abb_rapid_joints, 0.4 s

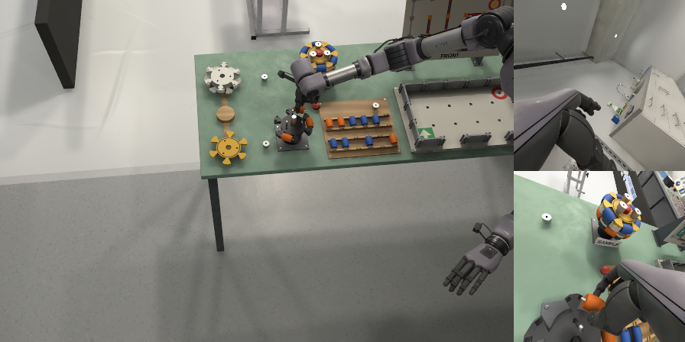R joints 13 39 62 33 -94 139, 376 -615 913, 34 22 -91, -86 -33 -40, 12, tips 16 28 124, 22 64 125, 5 45 63, -12 43 56, -28 41 51. L joints -18 8 125 158 25 -167, 484 216 1095, 72 25 -65, -69 13 -71, 96, tips 15 12 123, 26 -105 124, 5 -106 125, -16 -106 122, -40 -102 103. Torso joints 632. Base. Camera 1246 307 2556, -30 -41 -86, -82 57 1
T_ROB_R: MoveAbsJ [12.9,39.2,61.7,33.2,-93.6,139.3], vmax, fine, tool0;
T_ROB_R: g_MoveTo 11.7;
T_ROB_R: Set_thumb [16.0,27.9,124.2];
T_ROB_R: Set_index [22.0,64.4,125.5];
T_ROB_R: Set_middle [5.0,44.8,62.6];
T_ROB_R: Set_ring [-11.8,42.7,55.8];
T_ROB_R: Set_little [-27.9,40.7,50.6];
T_ROB_L: MoveAbsJ [-18.1,8.1,125.2,158.5,24.9,-167.1], vmax, fine, tool0;
T_ROB_L: g_MoveTo 96.0;
T_ROB_L: Set_thumb [15.0,12.0,123.1];
T_ROB_L: Set_index [25.9,-105.4,124.4];
T_ROB_L: Set_middle [5.0,-106.2,125.3];
T_ROB_L: Set_ring [-16.1,-106.3,121.7];
T_ROB_L: Set_little [-39.7,-102.0,103.2];
Set_torso [631.9];
Set_base [0.0,0.0,0.0];

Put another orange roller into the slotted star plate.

T_ROB_R: MoveAbsJ [13.0,39.1,61.3,33.0,-93.2,138.9], vmax, fine, tool0;
T_ROB_R: g_MoveTo 0.0;
T_ROB_R: Set_thumb [17.7,40.2,121.1];
T_ROB_R: Set_index [21.0,51.8,121.7];
T_ROB_R: Set_middle [5.0,44.3,63.3];
T_ROB_R: Set_ring [-11.6,42.2,56.0];
T_ROB_R: Set_little [-27.6,40.7,50.5];
Set_base [0.2,0.1,0.0];
